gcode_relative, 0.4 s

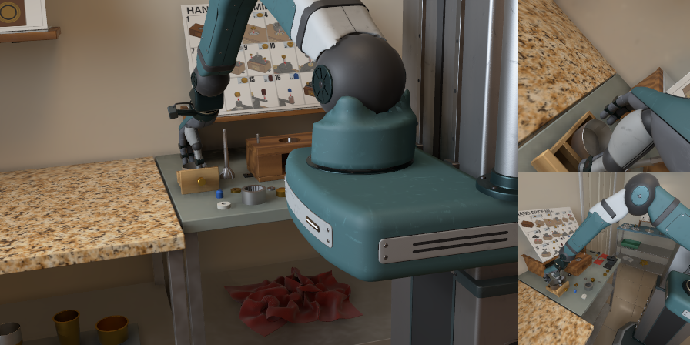R 222 -651 890, 0 0 -100, 21 -98 0, 68, tips 15 5 124, 21 88 126, 4 88 125. Base. Camera 344 767 1273, -18 -94 -28, -98 20 -5

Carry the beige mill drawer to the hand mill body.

G91 G1 X0.2 Y0.4 Z17.5 A0.0 B0.0 C0.0 S67.0
